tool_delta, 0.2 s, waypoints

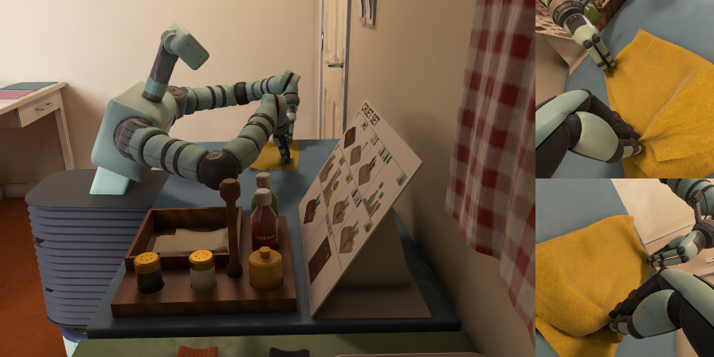R 42 456 1329, 25 97 1, 2 -2 100, 0, tips 12 33 105, 18 40 105, 3 37 105. L 61 457 1510, 1 100 -2, -7 2 100, 0, tips 13 -31 105, 17 -39 105, 7 -40 106. Base. Camera 482, -1 37 93, 100 2 0

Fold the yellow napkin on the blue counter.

R495501505501499501500t501513495i499494497m501497499 L493499504500500500500t502478490i499513494m497508495 B500500500
